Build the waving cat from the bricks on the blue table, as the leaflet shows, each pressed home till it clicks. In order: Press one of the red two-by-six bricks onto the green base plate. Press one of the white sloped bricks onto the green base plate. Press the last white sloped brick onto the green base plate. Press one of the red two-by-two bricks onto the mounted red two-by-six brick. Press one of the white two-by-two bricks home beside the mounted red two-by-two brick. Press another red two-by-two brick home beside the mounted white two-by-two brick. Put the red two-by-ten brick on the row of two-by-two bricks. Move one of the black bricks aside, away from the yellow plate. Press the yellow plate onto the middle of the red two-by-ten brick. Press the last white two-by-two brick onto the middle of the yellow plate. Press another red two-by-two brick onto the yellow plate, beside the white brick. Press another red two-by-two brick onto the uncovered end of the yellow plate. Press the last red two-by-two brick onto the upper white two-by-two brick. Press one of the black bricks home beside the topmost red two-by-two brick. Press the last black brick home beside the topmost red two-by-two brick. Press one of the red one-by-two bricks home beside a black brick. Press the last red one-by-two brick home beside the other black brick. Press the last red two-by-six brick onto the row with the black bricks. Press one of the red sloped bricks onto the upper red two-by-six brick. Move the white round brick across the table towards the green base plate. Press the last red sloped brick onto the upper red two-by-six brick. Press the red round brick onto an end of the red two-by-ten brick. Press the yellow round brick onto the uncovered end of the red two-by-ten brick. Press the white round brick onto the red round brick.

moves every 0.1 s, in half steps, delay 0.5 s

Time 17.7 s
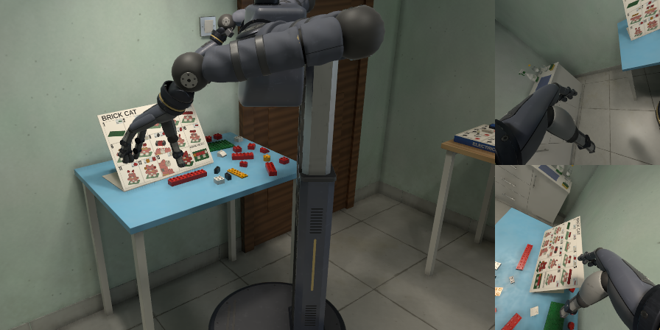C522 R453585696500600500405500468096t515488623i521606624m504606625r487607622l472604602e551516706 L448586471500600500593500464096t515512623i521394624m504394625r487393622l472396602e547520457

R502500499 B501500457
B502500452
L498500501 B502500448
B502500443
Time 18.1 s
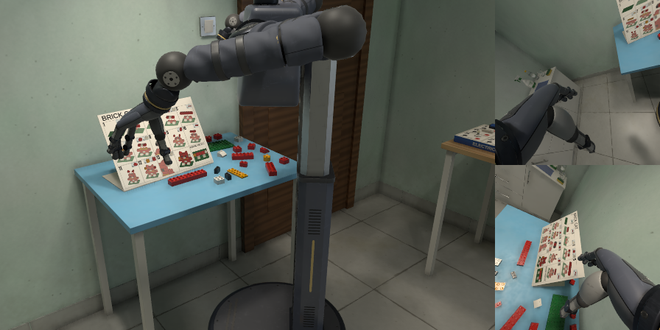C522 R460585701500600500403500474096t515488623i521606624m504606625r487607622l472604602e559516704 L440586477500600500591500458096t515512623i521394624m504394625r487393622l472396602e538520456

B502500439
R502500501 B502500436
B502500433
B502500429
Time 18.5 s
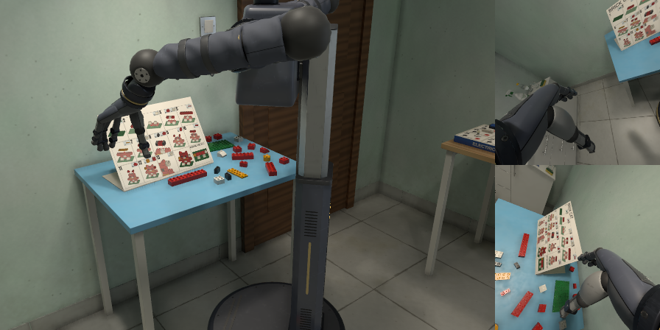C522 R476585708500600500401500487096t515488623i521606624m504606625r487607622l472604602e574516698 L427586489500600500584500446096t515512623i521394624m504394625r487393622l472396602e520520455

L498500501 B502500426
B502500423
R502500499 B502500421
B503500419
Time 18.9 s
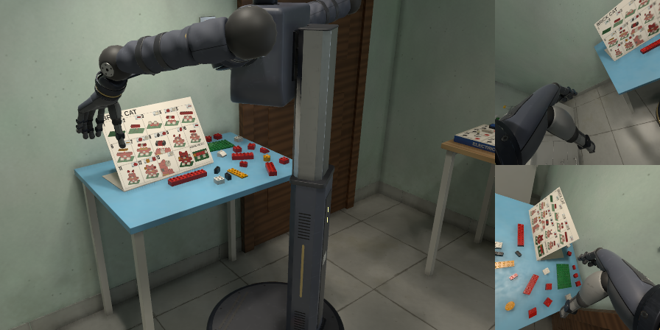C522 R499585715500600500400500505096t515488623i521606624m504606625r487607622l472604602e594516687 L410586508500600500573500432096t515512623i521394624m504394625r487393622l472396602e496520458

B503500417
L501500502500502500500 B503500415
B503500414
B503500414
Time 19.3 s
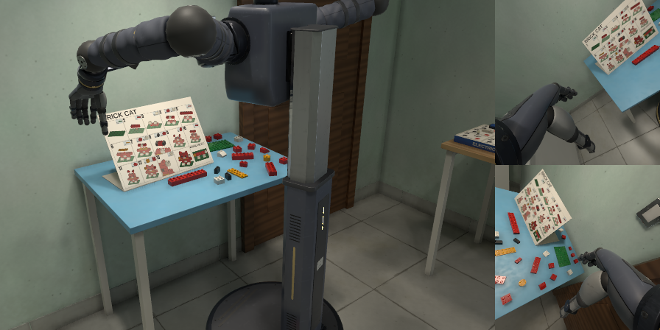C522 R532585717500600500405500530096t515488623i521606624m504606625r487607622l472604602e619516663 L394586539500600500554500416096t515512623i521394624m504394625r487393622l472396602e461520470

B503500414
B502500414
B502500414
B503500414
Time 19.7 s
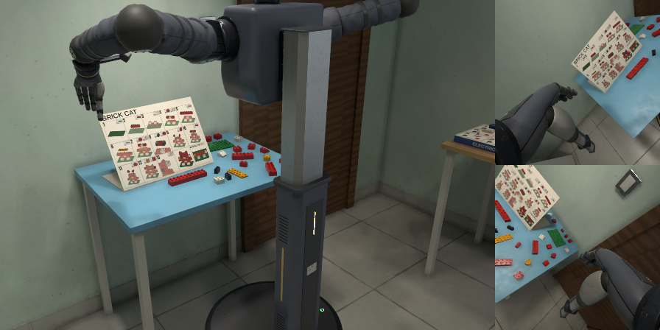C522 R561585712500600500414500551096t515488623i521606624m504606625r487607622l472604602e632516643 L387586569500600500533500406096t515512623i521394624m504394625r487393622l472396602e440520484

B503500415
B503500417
B503500419
B503500421
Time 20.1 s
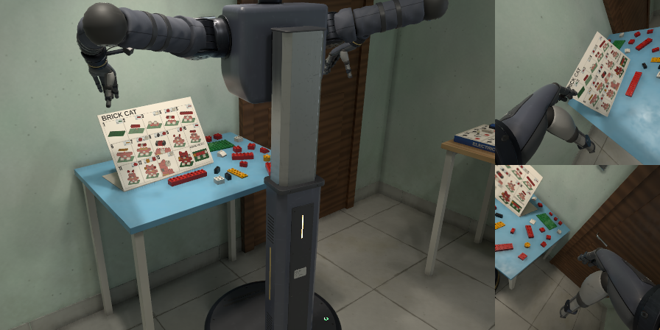C522 R592586698500600500430500571096t515488623i521606624m504606625r487607622l472604602e643516613 L387586605500600500507500400096t515512623i521394624m504394625r487393622l472396602e416520510

B502500423
L499500498 B502500425
B502500429
B503500432
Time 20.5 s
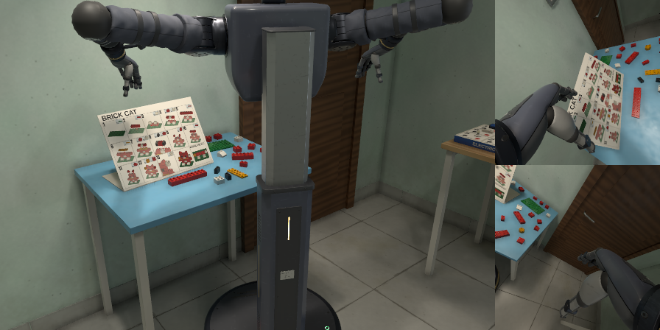C522 R618585677500600500450500587096t515488623i521606624m504606625r487607622l472604602e645516582 L396586639500600500482500402096t515512623i521394624m504394625r487393622l472396602e400520539

B503500436
R499500502 B502500439
B501500444
L499498498 B502500448
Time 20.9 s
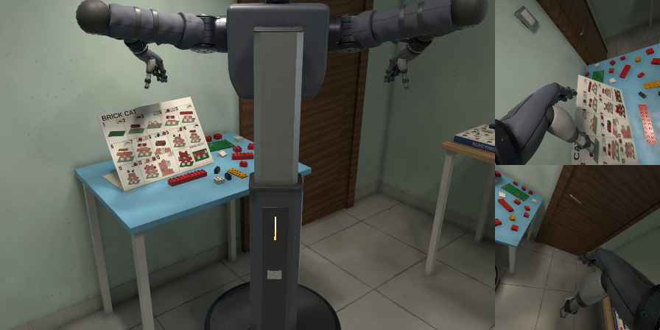C522 R636585652500600500472500596096t515488623i521606624m504606625r487607622l472604602e641516554 L412586667500600500459500409096t515512623i521394624m504394625r487393622l472396602e392520569

B502500452
B502500457
B501500462
L498500501 B501500467
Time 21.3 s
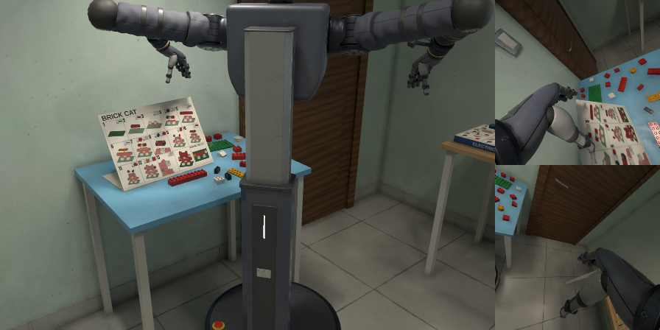C522 R647586629500600500491500600096t515488623i521606624m504606625r487607622l472604602e632516531 L430586688500600500442500418096t515512623i521394624m504394625r487393622l472396602e392520596

R500498500 L498500499 B501500471
B501500477
R501500502 L499500498500498500500 B501500482
B500500488
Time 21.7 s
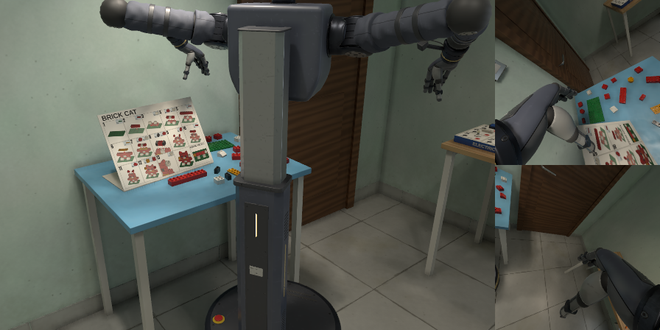C522 R652585610500600500506500600096t515488623i521606624m504606625r487607622l472604602e623516516 L446586701500600500431500428096t515512623i521394624m504394625r487393622l472396602e394520615

B500500493
L498500501
hold
hold
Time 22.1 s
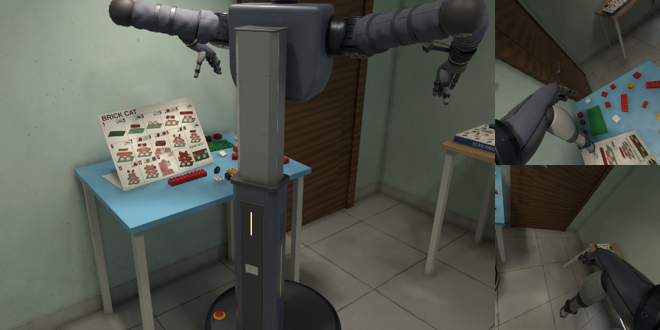C522 R653585599500600500515500599096t515488623i521606624m504606625r487607622l472604602e616516507 L456586707500600500425500434096t515512623i521394624m504394625r487393622l472396602e397520626

hold
hold
Li501500500r500505501
Lm501500500r500528499l501515506
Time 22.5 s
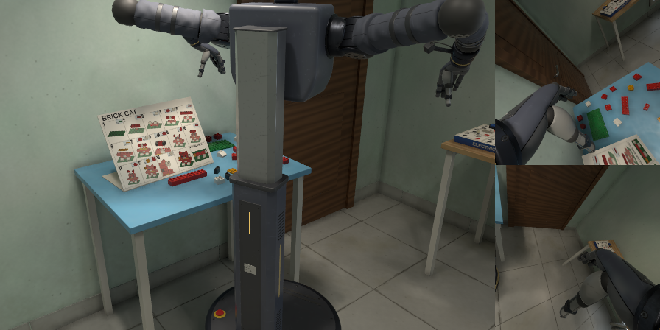C522 R654585596500600500517500598096t515488623i521606624m504606625r487607622l472604602e614516505 L459586709500600500423500436096t515512623i521394624m504394625r487393622l472396602e399520629

Li502500500m502500500r501560478l505546502
Lr502559452l507563478
Lr504535447l506548454
Lr502508466l504519457
Ll500501478
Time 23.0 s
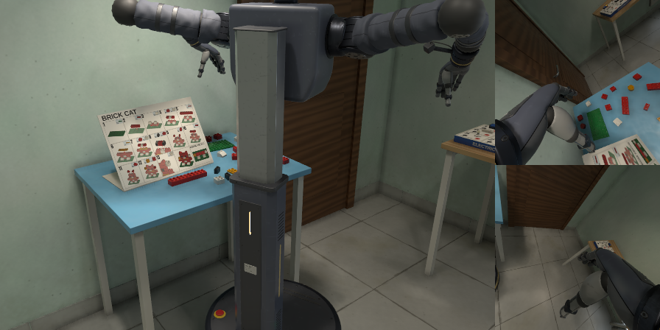C522 R654585596500600500517500598096t515488623i521606624m504606625r487607622l472604602e614516505 L459586709500600500423500436096t515512623i522394624m504394625r487396622l472396602e399520629

Ll501500496
L508502506500502500500t500494501i501510501m500507500r500500499l500500497
L529508523500508500500t500488501i501515501m500512500
R500500500 L551520531500514500500t500488501i500514500m500512500l500499498
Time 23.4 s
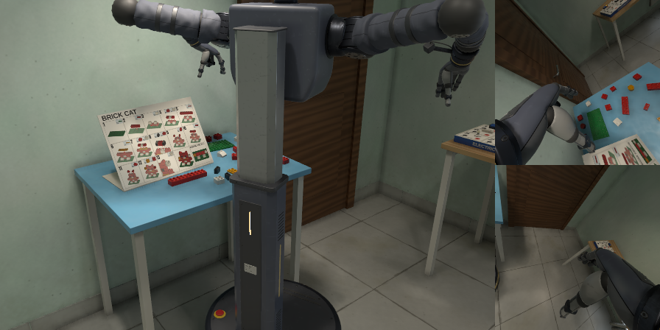C522 R653585596500600500517500598096t515488623i521606624m504606625r487607622l472604602e615516505 L459586709500600500424500436096t515512623i523394624m506394625r490460572l479463573e399520629

L569540522500516500500t500487500i500511500m500512500
L578558505500516500500t500488500i500512500m500512500
L576566482500516500500t500487500i500506500m500512500
L570568468502516499500t500494500i500505500m500506500
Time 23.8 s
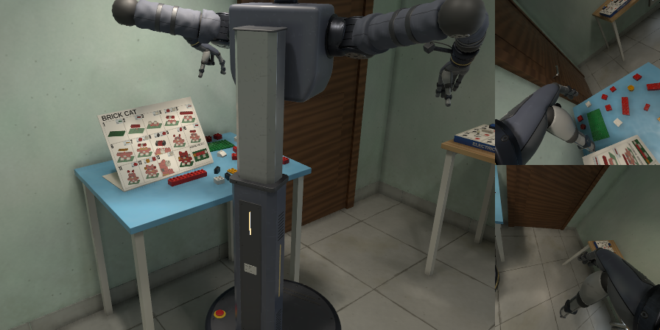C522 R653585596500600500517500598096t515488623i521606624m504606625r487607622l472604602e615516505 L460586710500600500423500437095t515509624i524401625m506398625r490460566l479462561e398520630

L565570458502516499500t500496500i500503500m500505500
R500500500 L562572453500516500500t500501500i500501500m500501500
L557572452500516500500t500491499i500505499m500505499r500500499l500500499
L555572453500516500500t500499500i500501500m500501500r499500500l501500500
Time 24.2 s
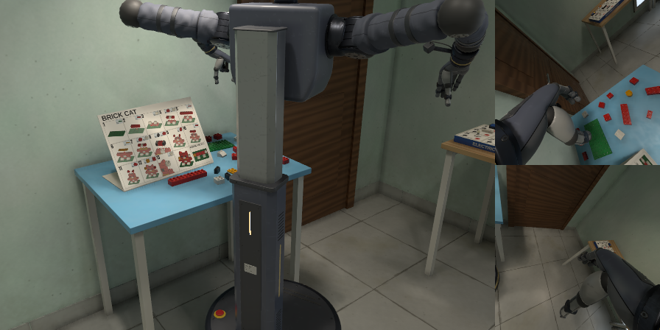C522 R653585596500600500517500598096t515488623i521606624m504606625r487607622l472604602e614516505 L475596713500600499416500446062t515493624i524417625m506414625r490460566l479461560e399523647

L552574450500514500500t500491499i500505500m500505499r500500499l500500499
L550576448502514499500t500502500i500499500m501500500r500500501l501500500
L547576447502514499500i500499500
L545576447500514500500m500498501
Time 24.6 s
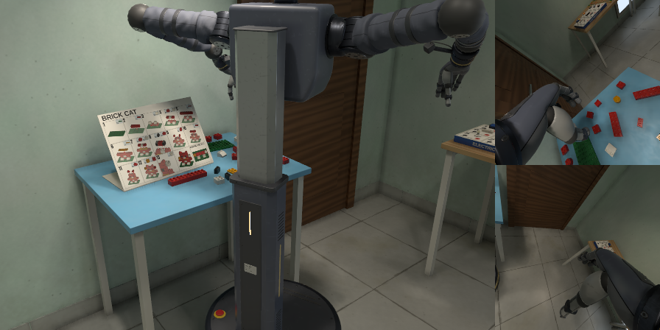C522 R653585596500600500517500598096t515488623i521606624m504606625r487607622l472604602e614516505 L489612703500600500410500457053t515488624i524420625m506419625r490460566l479461560e402527661

L545576447500514500500
L543578448502514499500
L541578449502514499500e550572536
L540578449500514500500e554574528
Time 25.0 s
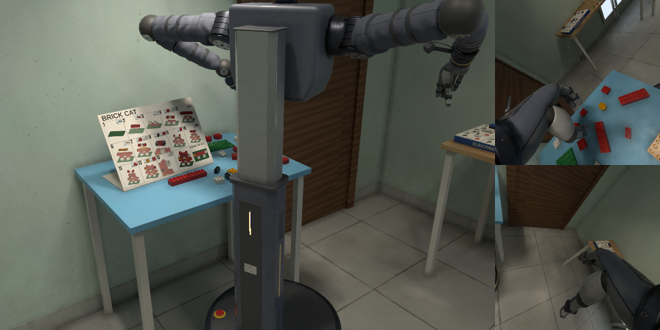C522 R654585596500600500517500598096t515488623i521606624m504606625r487607622l472604602e615516505 L500628692500600500405500467045t515482624i524423625m506423625r490460566l479461559e408537674

L538578452500514500500e551576517
L531574456500510500500e543572504
L522562469e532558497
L513542482502502499500
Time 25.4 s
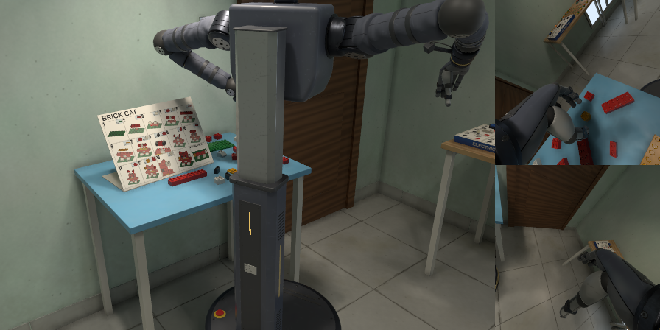C522 R654585596500600500517500598096t515488623i521606624m504606625r487607622l472604602e615516505 L510645680500600500403500478049t515485624i524422625m506421626r490460566l479461559e418552685

L506520492
L501504498
hold
hold
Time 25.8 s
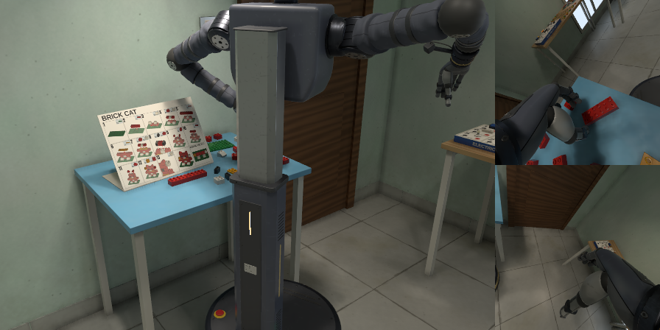C522 R654585596500600500517500598096t515488623i521606624m504606625r487607622l472604602e615516505 L518662670500600500401500486049t515485624i524422625m506421626r490460566l479461559e428568689

L502512499t500495500i500505500m500505499
L502524499
L502528499m500505500
L502526499t500496500i500504500m500504500
L500522500i500504500m500504500
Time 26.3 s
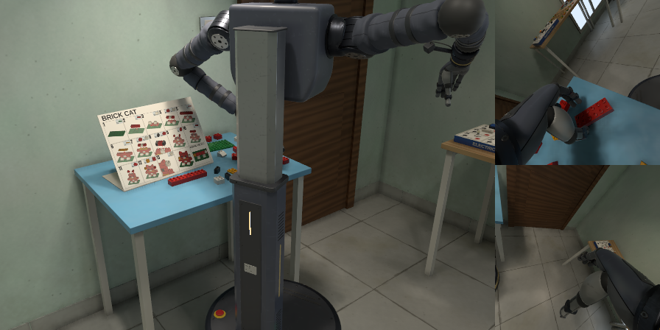C522 R654585596500600500517500598096t515488623i521606624m504606625r487607622l472604602e615516505 L519666669500600500401500487049t515485624i524422625m506421626r490460566l479461559e431573688

L501514502t500497500i500504500m500505500
L500506500t500497500i500504500m500504500
Lt500497500i500504500m500504500
Lt500497500i500504500m500504500
